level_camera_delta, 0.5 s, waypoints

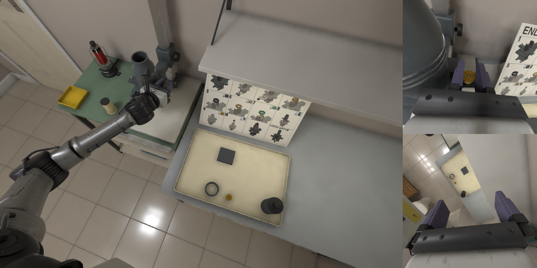R 144 106 308, -12 99 12, 61 -2 79, 94. L -139 597 477, 38 31 87, 92 0 -40, 24. Base. Head 24 66. Camera 817, 0 91 41, 100 0 0

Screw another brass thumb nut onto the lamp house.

R500500500 L498497495500500500515 B500500500
